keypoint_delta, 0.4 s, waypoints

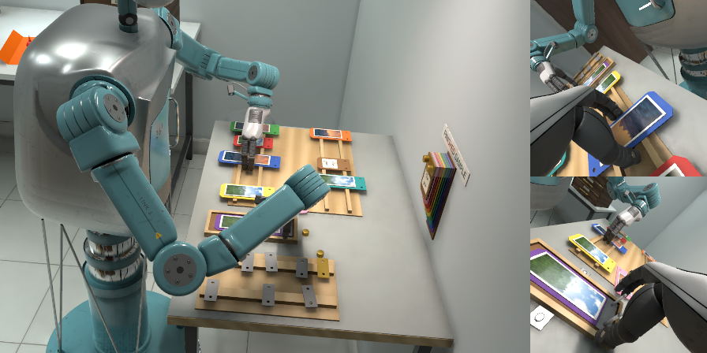R 107 773 973, -5 99 12, 8 -12 99, 69, tips 15 2 124, 21 87 125, 4 87 125. L 15 791 1250, 0 100 -1, 8 1 100, 65, tips 15 -7 125, 21 -87 126, 4 -87 126. Base. Camera 808, 4 56 83, 100 -7 0

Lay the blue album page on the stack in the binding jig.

R496495513514492476507512468t500504500i500501500m500500500 L500500500500500505500500496t500500500i500500500m500499500 B500500500
